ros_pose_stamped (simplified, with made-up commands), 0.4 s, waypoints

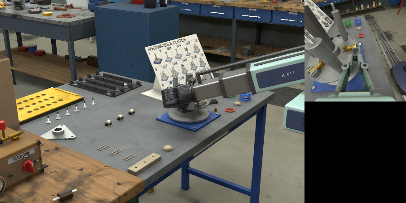R 602 53 105, 4 -91 -42, -99 2 -13, 10. Base. Camera -333 1516 795, 59 -72 -36, -78 -62 -2
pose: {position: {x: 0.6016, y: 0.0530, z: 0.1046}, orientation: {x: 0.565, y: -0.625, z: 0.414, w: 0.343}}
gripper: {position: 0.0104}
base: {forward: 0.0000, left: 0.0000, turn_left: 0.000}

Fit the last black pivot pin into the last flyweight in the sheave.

pose: {position: {x: 0.6013, y: 0.0406, z: 0.1047}, orientation: {x: 0.565, y: -0.625, z: 0.415, w: 0.343}}
gripper: {position: 0.0000}
base: {forward: 0.0000, left: 0.0002, turn_left: 0.000}
